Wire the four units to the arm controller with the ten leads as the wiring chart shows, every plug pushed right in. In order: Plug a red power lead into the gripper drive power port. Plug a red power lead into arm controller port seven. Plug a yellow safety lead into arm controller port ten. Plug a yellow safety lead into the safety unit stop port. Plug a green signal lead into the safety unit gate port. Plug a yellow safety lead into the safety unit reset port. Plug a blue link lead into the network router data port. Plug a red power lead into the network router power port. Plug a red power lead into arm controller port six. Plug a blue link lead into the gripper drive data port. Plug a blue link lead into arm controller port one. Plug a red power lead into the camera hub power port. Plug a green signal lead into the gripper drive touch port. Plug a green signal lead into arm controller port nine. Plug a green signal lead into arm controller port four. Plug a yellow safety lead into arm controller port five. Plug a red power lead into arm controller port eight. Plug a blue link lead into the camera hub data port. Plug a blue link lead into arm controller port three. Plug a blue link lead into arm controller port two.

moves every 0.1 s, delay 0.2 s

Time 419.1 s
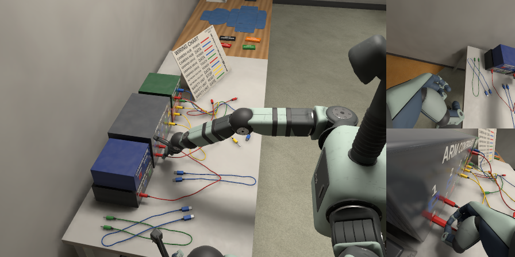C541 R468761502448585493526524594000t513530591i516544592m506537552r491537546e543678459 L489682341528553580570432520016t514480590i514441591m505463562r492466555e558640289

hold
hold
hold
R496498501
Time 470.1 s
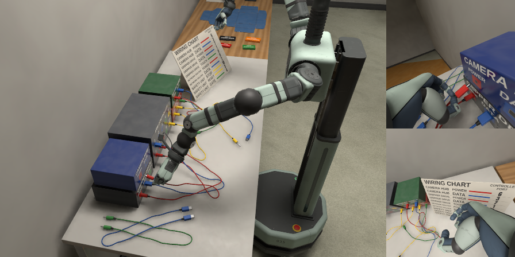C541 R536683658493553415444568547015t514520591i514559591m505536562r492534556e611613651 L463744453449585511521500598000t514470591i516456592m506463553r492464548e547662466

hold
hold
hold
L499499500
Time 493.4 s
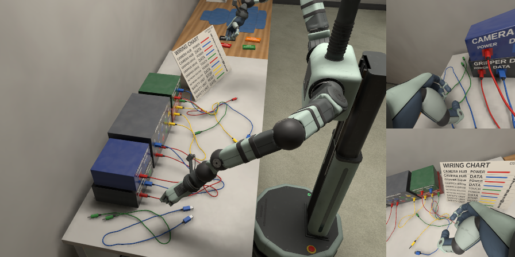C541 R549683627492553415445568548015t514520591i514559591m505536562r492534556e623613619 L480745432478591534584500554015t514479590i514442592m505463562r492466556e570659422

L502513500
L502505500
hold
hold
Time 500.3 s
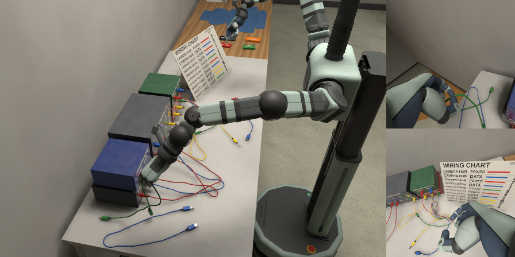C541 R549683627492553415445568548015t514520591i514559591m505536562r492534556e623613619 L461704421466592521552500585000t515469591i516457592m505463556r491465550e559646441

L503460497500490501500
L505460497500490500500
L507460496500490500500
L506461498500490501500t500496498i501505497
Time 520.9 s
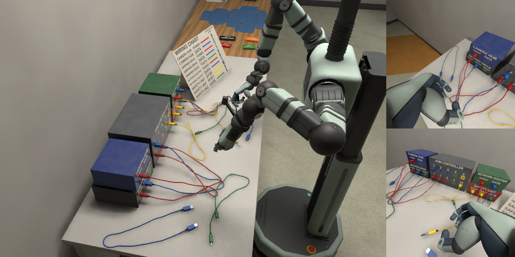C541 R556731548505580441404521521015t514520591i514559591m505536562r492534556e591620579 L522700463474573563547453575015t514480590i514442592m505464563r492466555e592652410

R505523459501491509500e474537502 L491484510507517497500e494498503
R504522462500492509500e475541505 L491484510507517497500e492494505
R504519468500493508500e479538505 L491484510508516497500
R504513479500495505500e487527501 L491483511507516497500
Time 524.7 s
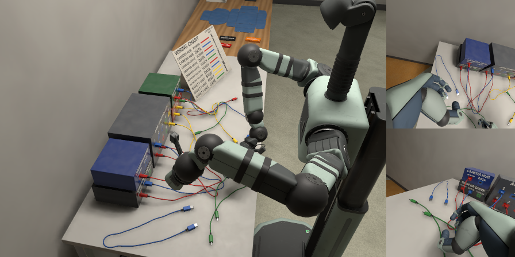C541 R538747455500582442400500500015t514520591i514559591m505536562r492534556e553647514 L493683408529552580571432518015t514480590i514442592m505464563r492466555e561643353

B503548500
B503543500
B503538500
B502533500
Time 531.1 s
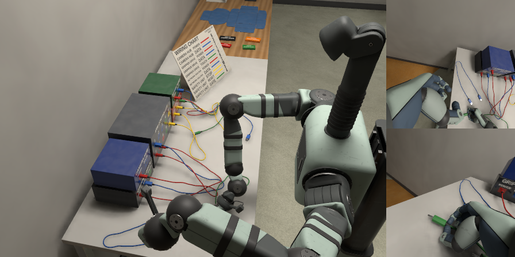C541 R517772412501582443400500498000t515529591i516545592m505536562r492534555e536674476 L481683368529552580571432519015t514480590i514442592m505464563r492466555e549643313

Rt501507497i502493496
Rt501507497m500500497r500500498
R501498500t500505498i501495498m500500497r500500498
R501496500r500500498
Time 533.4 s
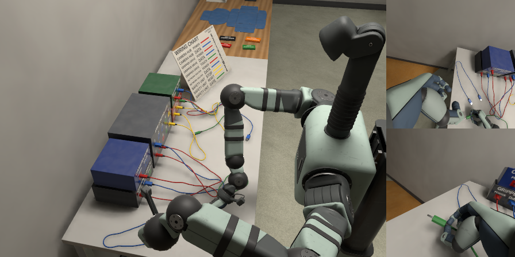C541 R517762412501582443400500498000t514530591i516544592m506538553r492536547e537665478 L481683368529552580571432519015t514480590i514442592m505464563r492466555e549643313

R497463508500510497500
R495457511500514496500
R493456513500516495500t501506497i501494496
R491459515499517494500t501507497i501493496
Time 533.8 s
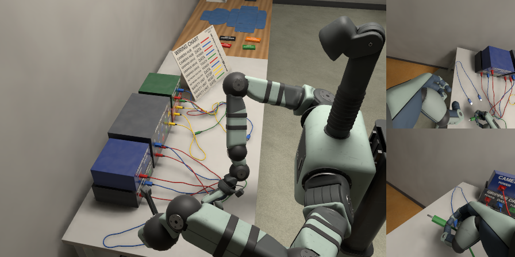C541 R515749414497582443401504510000t514530591i516544592m506538553r492536547e539655480 L481683368529552580571432519015t514480590i514442592m505464563r492466555e549643313

R490463518499518494500t502508496i502493495
R489467520499518495500t501507497i501494496r500501500
R487471522498517495500t501508496i501493495
R486475523498517495500t501507497i501494496m500500499
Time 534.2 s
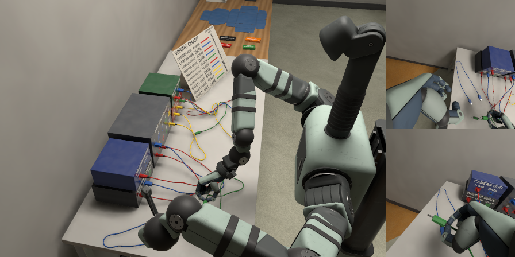C541 R511732421489582443407512536000t514530591i516544592m506538553r492536547e545639482 L481683368529552580571432518015t514480590i514442592m505464563r492466555e549643313

R485479525498517495500t501505498i500495497
R485483526497517495500
R485487526496517496500m500500501
R484491527496517496500
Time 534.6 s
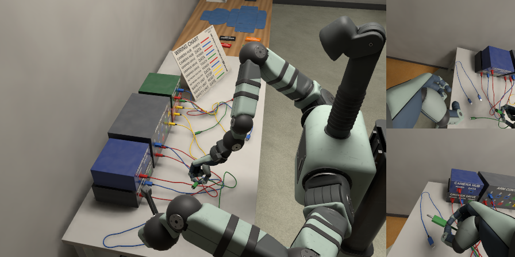C541 R503721432480581445421520558000t514530591i516544592m506538552r492537547e551631485 L481683368529552580571432519015t514480590i514442592m505464563r492466555e549643313

R483495528496517496500
R483499528496517497500
R484503528496518497500
R484507527496517498500
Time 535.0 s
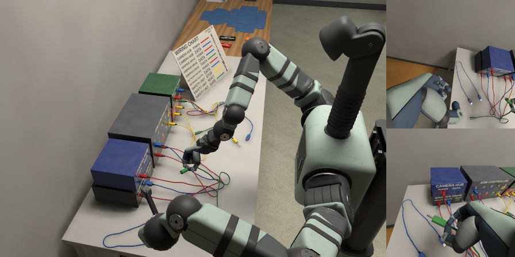C541 R495718444471579446441529575000t514530591i516544592m506538553r492537547e553629490 L481683368529552580571432519015t514480590i514442592m505464563r492466555e549643313

R484510527495517498500
R485514526495517498500
R485518525495517499500
R486522523495517500500
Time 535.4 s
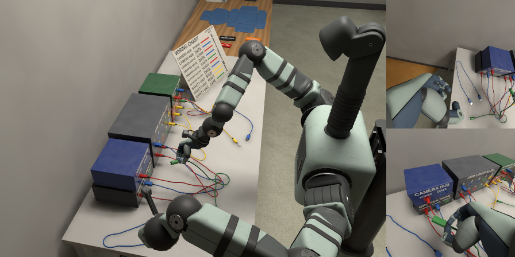C541 R486723457458576451467538586000t514530591i516544592m506538553r492537547e550635494 L481683368529552580571432519015t514480590i514442592m505464563r492466555e549643313

R487526522495518500500
R489530520494518501500
R490533519494517501500
R491537516495517501500
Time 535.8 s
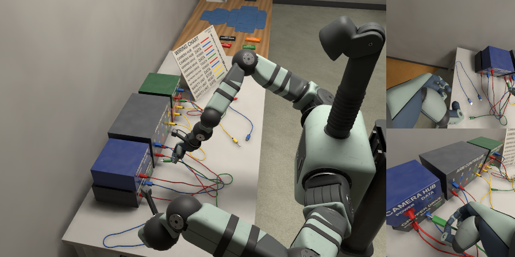C541 R480733466447573457488544589000t514530591i516544592m506538553r492537547e547642495 L481683368529552580571432519015t514480590i514442592m505464563r492466555e549643313

R493540513495517502500
R494540511495515502500
R494537509496512501500
R493529507498508501500
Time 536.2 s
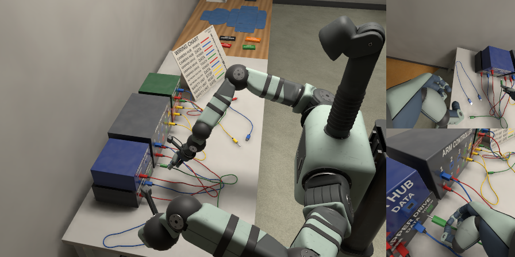C541 R475750472436569466510552585000t514530591i516544592m506538553r492537547e541656494 L481683368529552580571432519015t514480590i514442592m505464563r492466555e549643313

R493521505
R494513503
R496507502
R499503501
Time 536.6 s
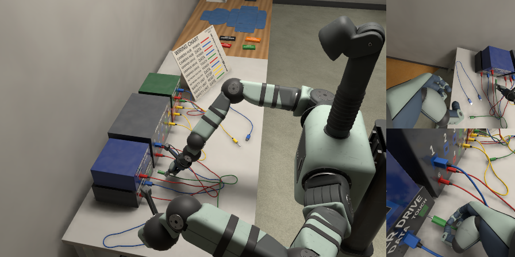C541 R471762475432567471517554582000t514530591i516544592m506538553r492537547e538669490 L481683368529552580571432519015t514480590i514442592m505464563r492466555e549643313

hold
hold
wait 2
R499501502499501496500
R497502504498501492500
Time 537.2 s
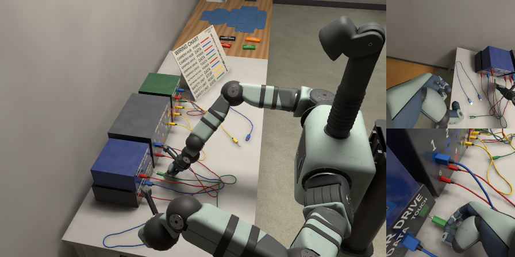C541 R470763475432567470517554583000t514530591i516544592m506538553r492537547e538670490 L481683368529552580571432519015t514480590i514442592m505464563r492466555e549643313

R496503505498501491500
R495503506498501491500
R495501504498500494500
R495499503
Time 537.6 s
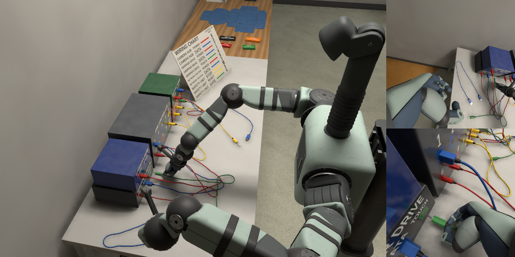C541 R469765477440574470525553581000t514530591i516544592m506538553r492537547e538671488 L481683368529552580571432519015t514480590i514442592m505464563r492466555e549643313

R496499503
R497499502500500500500
hold
R500499501
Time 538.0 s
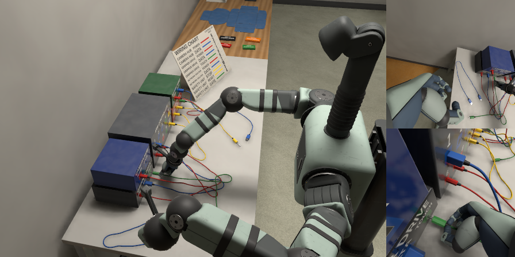C541 R466765478442576469527554580000t514530591i516544592m506538553r492537547e537674486 L481683368529552580571432519015t514480590i514442592m505464563r492466555e549643313

Rt501507497i501494497
Rt502508496i502493496
Rt502510495i502491494
R500499500501502502500t503516491i502485490r500499501
R498497499501503504500t503522485i501481483r500499500
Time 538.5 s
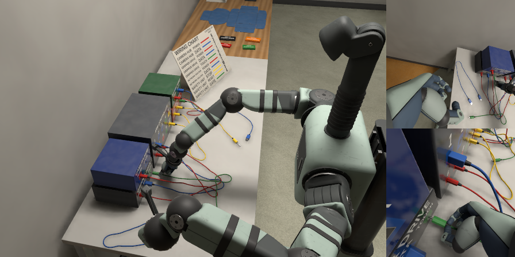C541 R466765478443576469527553580000t513530591i517544592m506538553r492537547e537674485 L481683368529552580571432519015t514480590i514442592m505464563r492466555e549643313

R496497500501502503500i504480483
R493497502r500500499
R491497503m500500499
R491497503
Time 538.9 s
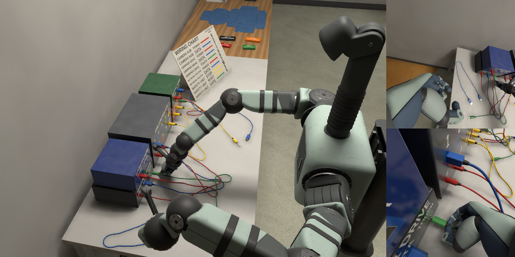C541 R465765478440574471528553580000t512531590i516544592m506538553r492536547e537675484 L481683368529552580571432519015t514480590i514442592m505464563r492466555e549643313

R489496503500500502500
R488496503
R488496503
hold
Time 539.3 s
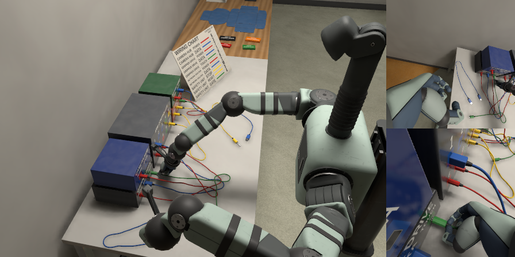C541 R464765478440575472528553580000t512532590i516544592m506538553r492536547e537676482 L482682368529552580571432518015t514480590i514442592m505464563r492466555e549643313

hold
hold
R497498502
R502499500i505480484
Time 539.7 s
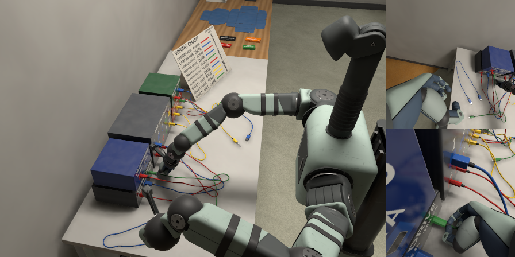C541 R463765478440575472528553580000t512532590i516544591m506538553r492536547e537677481 L481683368529552580571432519015t514480590i514442592m505464563r492466555e549643313

R503500500t504514491i503487490m500499502r500500502
Rt503501497i500502497m500498506r500498505
Rt502491500i498513500m500499505r500499506
Rt502489501i498515500m499500504
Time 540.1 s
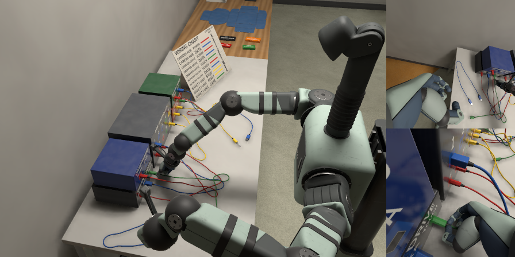C541 R463765478439574472527553580000t512531590i516544591m506537554r492536548e537676483 L480683368529552580571432519015t514480590i514442592m505464563r492466555e549643313

R502499501t501489502i498513501r500500504
Rt500495501i499505501m500500504r500499503
Rt500499500i500500501m500500504
R502498500i500499500
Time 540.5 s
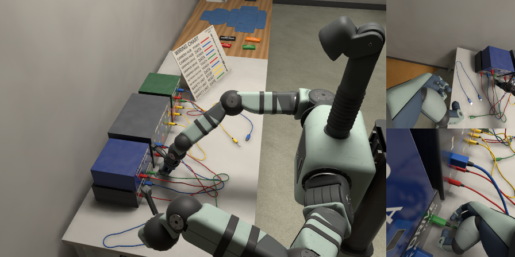C541 R463765478439574472527553580015t514520591i514559591m505537559r492534554e537675483 L481683368529552580571432519015t514480590i514442592m505464563r492466555e549643313

R502494500
R501488501
R502479501500499500500
R503472500500498500500
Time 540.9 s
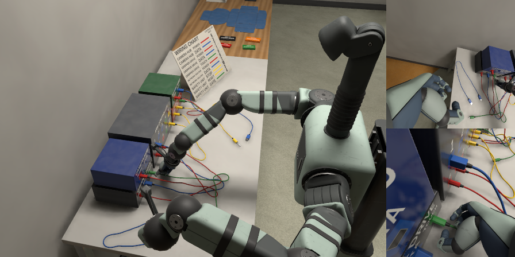C541 R463762478439574472527553580015t514520590i514558591m505537562r492534555e537673484 L481683368529552580571432519015t514480590i514442592m505464563r492466555e549643313

R504469497502495500500
R507471493503490499500
R510473490504486499500
R511474488505484500500
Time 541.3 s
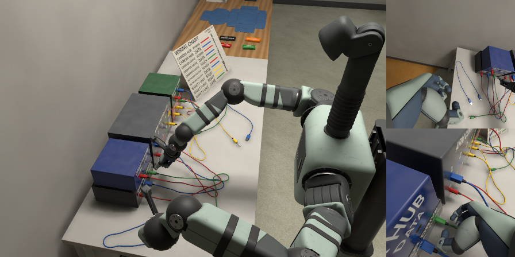C541 R464752477441574469522552583015t514520590i514558591m505537562r492534555e538665486 L481683368529552580571432519015t514480590i514442592m505464563r492466555e549643313

R513477485505483500500
R516480483505483500500
R518482480505483501500
R519483478505483501500
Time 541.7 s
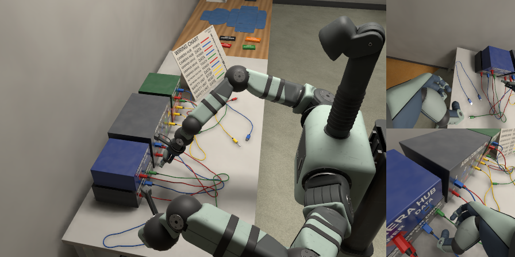C541 R470741470450577461501545589015t514520590i514558591m505537562r492534555e540654488 L481683368529552580571432518015t514480590i514442592m505464563r492466555e549643313

R520485477505483501500
R521488475505483502500
R522490473505484502500
R523491472504484502500
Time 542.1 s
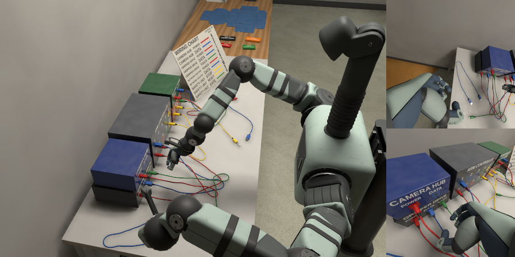C541 R478734460459580456476537590015t514520590i514558591m505537562r492534555e544644488 L481683368529552580571432518015t514480590i514442592m505464563r492466555e549643313

R524493472504483503500
R525495471504483503500
R525497471504483503500
R524499471504483504500e500497490
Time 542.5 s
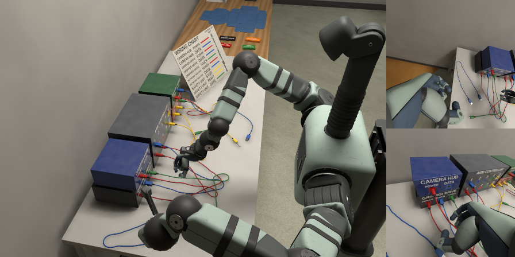C541 R488731447468582452453530583015t514520590i514558591m505537562r492534555e546638484 L481683368529552580571432519015t514480590i514442592m505464563r492466555e549643313

R524500471503483504500
R525503472503484504500
R524504472502483505500
R523506473502483505500
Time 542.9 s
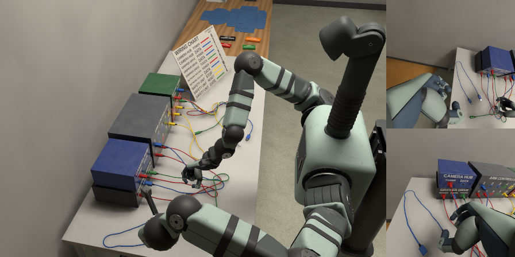C541 R499731434476583450431522569015t514520590i514558591m505537562r492534555e547636479 L481683368529552580571432519015t514480590i514442592m505464563r492466555e549643313

R522508475502483505500
R521509475501483505500
R519511477501483505500
R518512479501483505500
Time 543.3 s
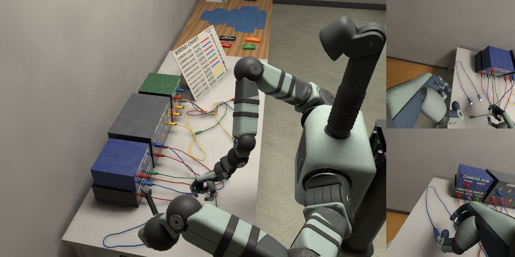C541 R510735420484583447412513546015t514520590i514558591m505537562r492534555e545637471 L481683368529552580571432519015t514480590i514442592m505464563r492466555e549643313

R517514482500484505500
R515515484499484505500
R512516486499484505500
R509515490499485505500
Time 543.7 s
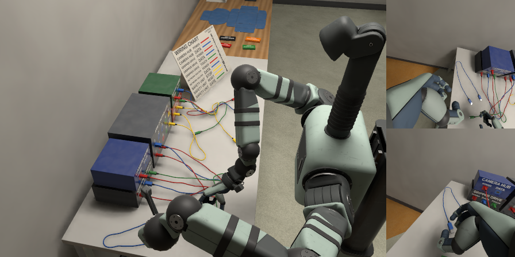C541 R516741412491583445403507525015t514520590i514558591m505537562r492534555e543641468 L481683368529552580571432519015t514480590i514442592m505464563r492466555e549643313

R507512493499489504500
R505507496500493503500
R504503498500496502500
hold
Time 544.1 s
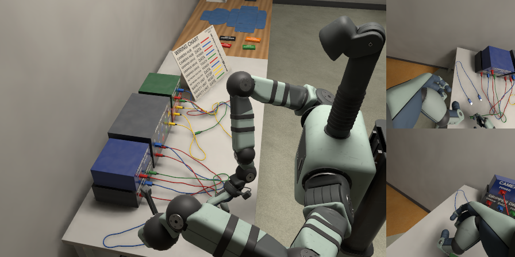C541 R520747408497582443400501506015t514520590i514558591m505537562r492534555e541648470 L481683368529552580571432519015t514480590i514442592m505464563r492466555e549643313

hold
hold
B500499500
B496491500
B489478500
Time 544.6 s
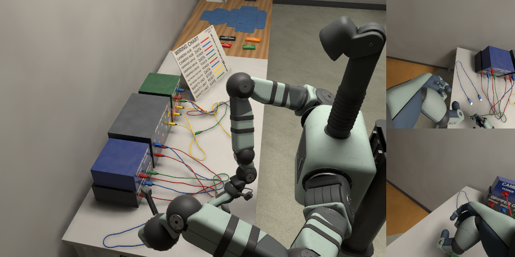C541 R520747407497582443400499504015t514520590i514558591m505537562r492534555e540649470 L481683368529552580571432519015t514480590i514442592m505464563r492466555e549643313

B483466500
B481462500
B483467501
B490479500
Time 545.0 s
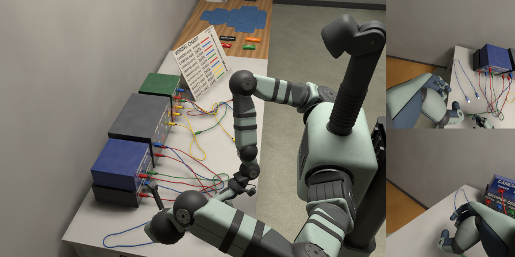C541 R526748414498582443400500504015t514520590i514558591m505537562r492534555e546649477 L486683374530552580571431518015t514480590i514442592m505464563r492466555e555643320

hold
hold
hold
R502499500
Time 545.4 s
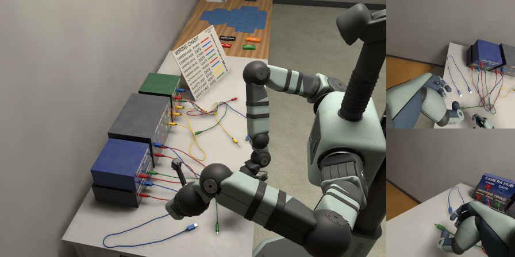C541 R534747425497581442400499504015t514520590i514558591m505537562r492534555e553649486 L495682386529553580571432519015t514480590i514442592m505464563r492466555e562643330

hold
hold
hold
hold
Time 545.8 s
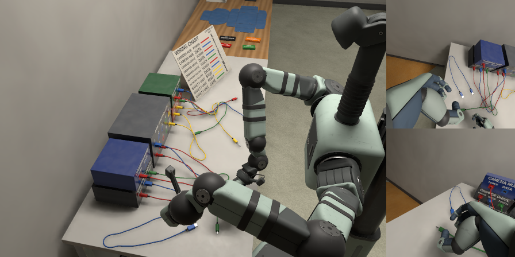C541 R533747423497582443400499504015t514520590i514558591m505537562r492534555e553649485 L494682384529552580571432518015t514480590i514442592m505464563r492466555e562643329

hold
hold
R502502501e498505503
R501505501e496512507
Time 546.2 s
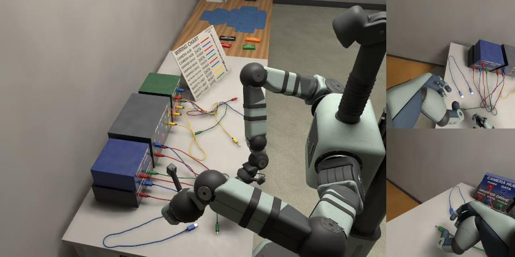C541 R533748423498582443400500504015t514520590i514558591m505537562r492534555e553649485 L493683383529552580571432519015t514480590i514442592m505464563r492466555e562643329

R500509500e495516507
R499512499e496515503
R500510499e497512501
R501507500500500500500
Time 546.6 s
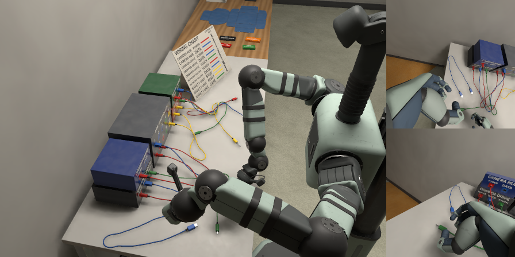C541 R533750423498582443400500503015t514520590i514558591m505537562r492534555e552653487 L494683384529552580571432519015t514480590i514442592m505464563r492466555e562643329

hold
hold
hold
hold
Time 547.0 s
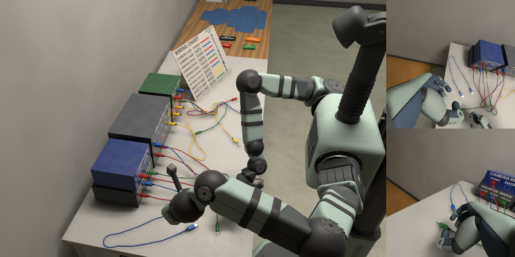C541 R532754422498582443400500504015t514520590i514558591m505537562r492534555e551657488 L494683384529552580571432519015t514480590i514442592m505464563r492466555e562643329

R495506501t500501500i500498500
R490513501t500502499i500498499
R485519501500499500500t500507498i501494498m500500498r500501498e497518501
R481523502t500501500i500499500m501500500r500501500e496528510
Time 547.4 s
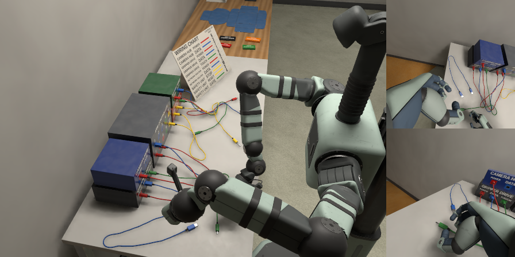C541 R531756422498582443400500504014t514521590i514558591m505537562r492534555e550658488 L494683384529552580571432519015t514480590i514442592m505464563r492466555e562643329

R485524502t500504499i500496499m500500499r500500499e497528507
R491524503t500498501i500502501m500500501r500499501e498523501
R497520501t500498501
R500515500r500500501
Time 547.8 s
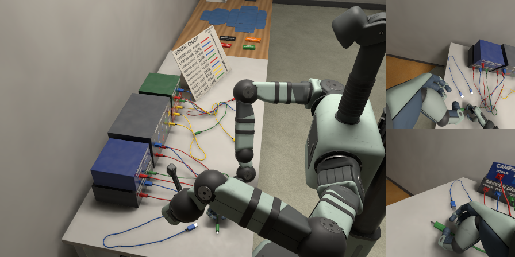C541 R524766423499582443400500502008t514525589i515554590m505537561r492534555e549668489 L493683384529552580571432519015t514480590i514442592m505464563r492466555e562643329

R502510500
R501505501
hold
hold
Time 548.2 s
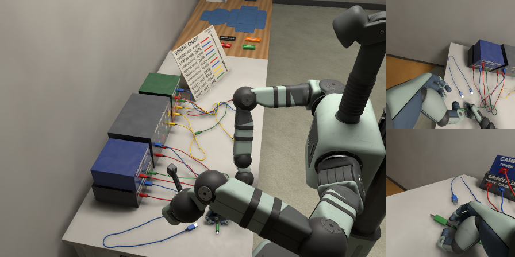C541 R523772423498582443400500502011t514522590i515556591m505536562r492534556e549675488 L494683384529552580571432519015t514480590i514442592m505464563r492466555e562643329

hold
hold
Rt500502500i500499500
Rt500505500i500496500
hold
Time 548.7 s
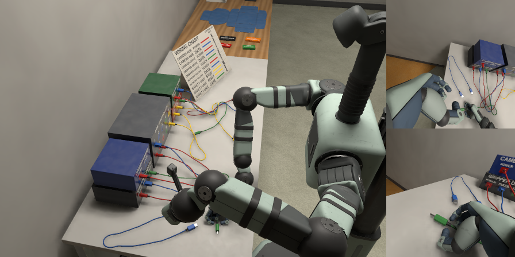C541 R523772423498582443400500502012t515522590i515556591m505537562r492534555e549675488 L494683384529552580571432519015t514480590i514442592m505464563r492466555e562643329

Ri501495500
Ri501495500
Rt500501500
Rt500502500i500495500
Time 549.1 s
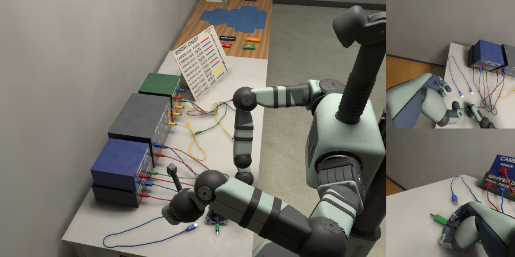C541 R523772423498582443400500502005t515527590i515551591m505536562r492534555e549675488 L494683384529552580571432519015t514480590i514442592m505464563r492466555e562643329

Rt500502500i500495500
Rt499503500i500495500
Rt499500500i500499500
Rt500505498i501496498m500500499r500500499
